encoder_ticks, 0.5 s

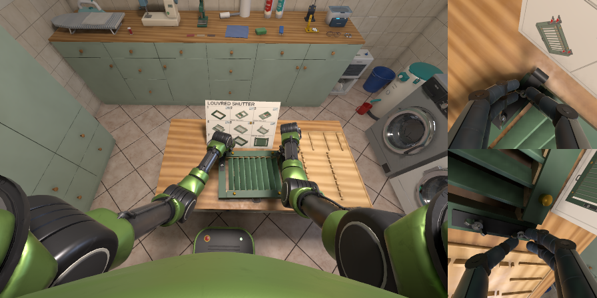R joints 9 22 59 -25 -98 -33, 587 -354 67, 28 -8 -96, 86 47 21, 11, tips 0 -15 145, 12 13 147, -12 13 146. L joints -24 18 65 8 -54 142, 580 23 67, 5 28 -96, 57 -80 -20, 11, tips 0 14 146, 12 -13 147, -12 -13 147. Torso joints 797. Base. Camera 101 -1 965, 49 1 -87, 2 -100 0
2152,2301,2721,1768,931,1677,11,0,-15,145,12,13,147,-12,13,146,1771,2257,2786,2134,1435,3661,11,0,14,146,12,-13,147,-12,-13,147,797,0,0,2048

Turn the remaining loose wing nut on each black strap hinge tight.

2181,2434,2502,2117,873,2439,11,0,-15,146,12,13,147,-12,13,146,1839,2272,2765,2397,1126,2819,11,0,15,145,12,-13,147,-12,-13,147,797,0,0,2048
